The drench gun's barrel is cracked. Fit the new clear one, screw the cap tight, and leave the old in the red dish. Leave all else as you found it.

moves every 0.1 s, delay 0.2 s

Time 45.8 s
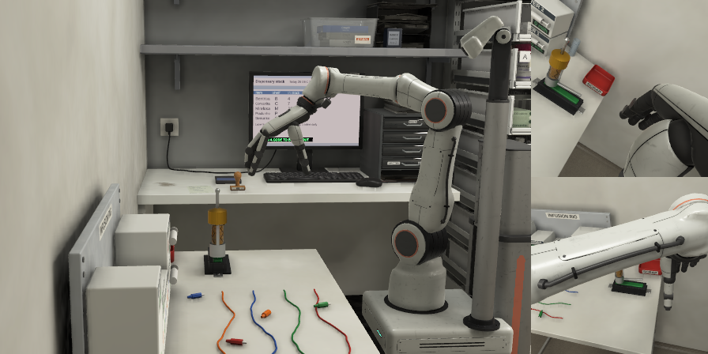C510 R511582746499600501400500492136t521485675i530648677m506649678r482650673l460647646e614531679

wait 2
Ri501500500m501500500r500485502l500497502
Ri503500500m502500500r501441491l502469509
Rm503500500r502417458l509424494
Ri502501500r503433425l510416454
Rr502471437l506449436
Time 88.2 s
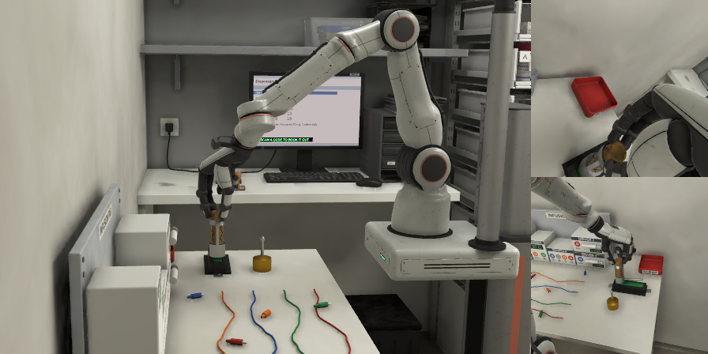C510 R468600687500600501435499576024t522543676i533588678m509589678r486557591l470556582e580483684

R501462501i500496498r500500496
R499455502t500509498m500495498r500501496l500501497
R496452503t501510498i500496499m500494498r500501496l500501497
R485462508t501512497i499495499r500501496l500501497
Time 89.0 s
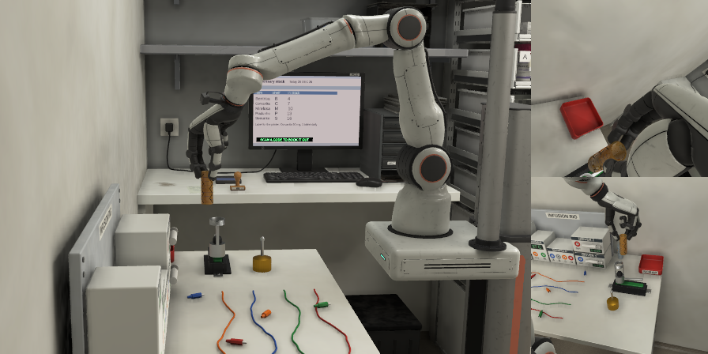C510 R459574692500600501435500576023t522544676i534588678m509589678r486558581l469559574e584482686

R457507525
R457508526t500511497r500502499
R457507526
R460512524
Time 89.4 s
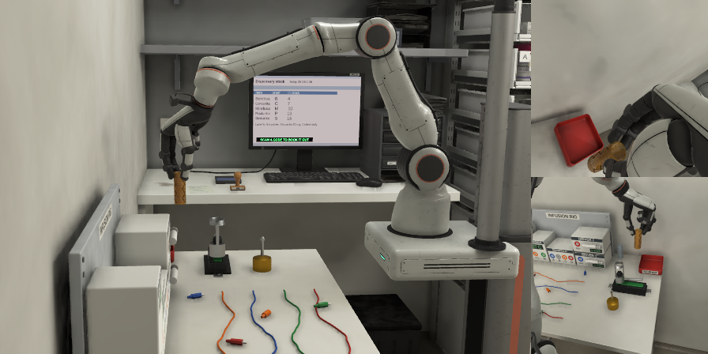C510 R440577703502600500434501575023t522544676i534588678m509589678r486560580l469560572e567487687

R465522520
R476533514
R490541507
R499542503
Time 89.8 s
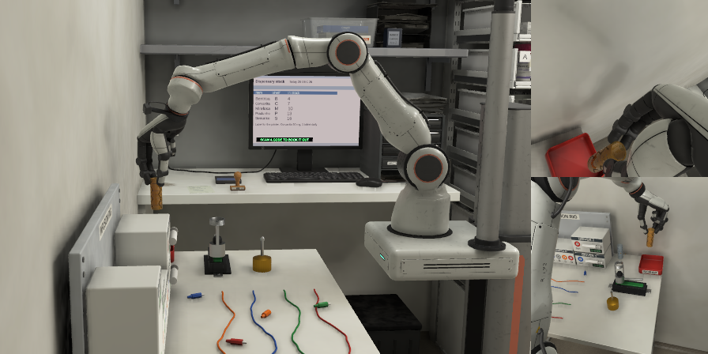C510 R424584712502600500434501575023t522544676i534588678m509589678r486561579l469560572e551497690

R501537500
R501529500
R502522500
R502514500
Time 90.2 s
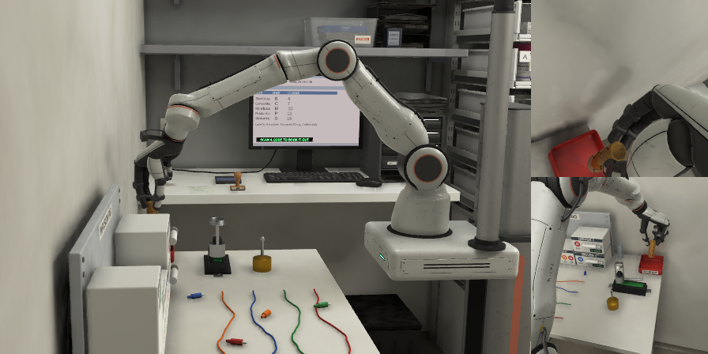C510 R422601713501600500434500575023t522544676i534588678m509589678r486561579l469560572e545502691

R501505500
hold
hold
hold
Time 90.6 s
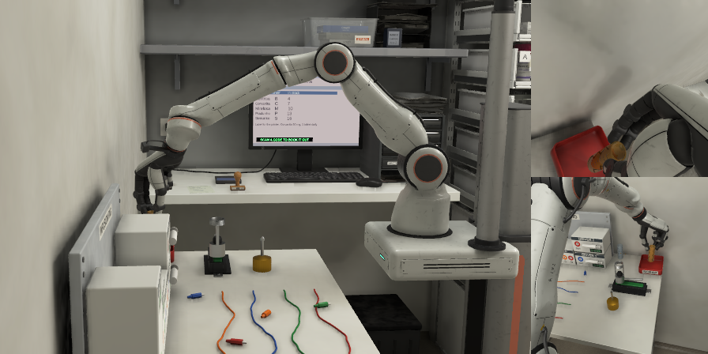C510 R422606713500600500434500575023t522544676i534588678m509589678r486561579l469560572e543503691

R501509500
R502519500
R502523500
R501519500
R501514500
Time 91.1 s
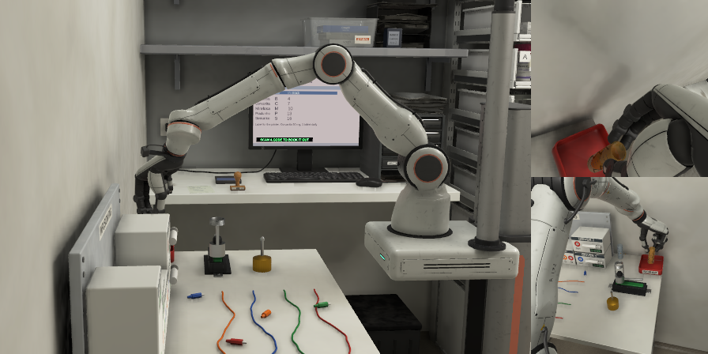C510 R422611713500600500435500576023t522544676i534588678m509589678r486561579l469560572e542505691

R501510500
hold
hold
R502502501
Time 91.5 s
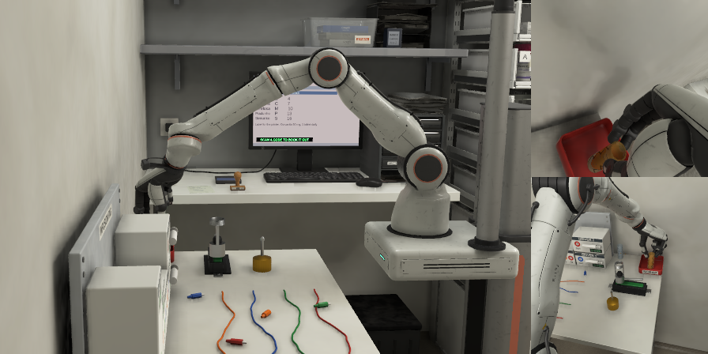C510 R422618713500600500434500576023t522544676i534587678m509589678r486561579l469560572e540507691

hold
R501499500
hold
hold
hold
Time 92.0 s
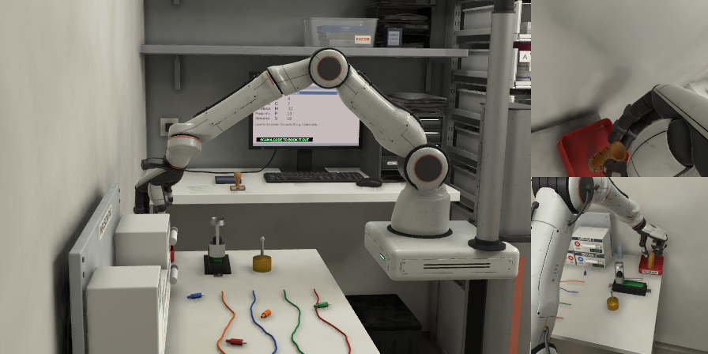C510 R422617713500600500434500576023t522544676i534587678m509589678r486561579l469560572e540507691

Rt500510498i499496499m499494498
Rt500504499i500498500m500498499
Rt500499500i500501500m500501500
Rt500499500
Rt500499500i500502500m500502500
Rt500498500i500503500m500502500
Rt500496500i500504500m500504500
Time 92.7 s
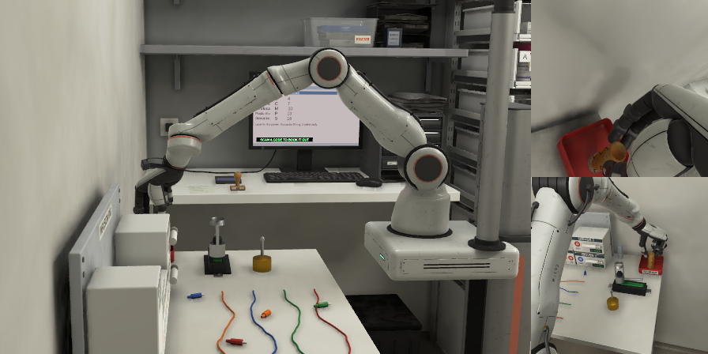C510 R422618713500600500434500576026t522542677i534589678m509590678r486561579l469560572e540507691

Rt500497500i500504500m500504500r501499501l500499501
Rt500499500r501498506l500498505
Rr500498505l500498504
Rt500499500i500502500m500501500r500498509l501498508
